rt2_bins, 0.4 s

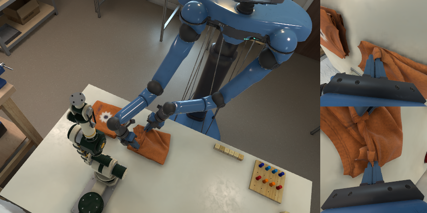R 599 -286 825, 0 59 -81, 0 81 59, 5. L 468 -276 820, 34 -42 -84, 0 89 -45, 6. Base. Camera 1089 -78 2103, -53 -12 -84, -36 93 9

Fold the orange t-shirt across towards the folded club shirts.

0 128 128 128 128 128 128 204 128 128 128 128 128 128 195 128 128 128
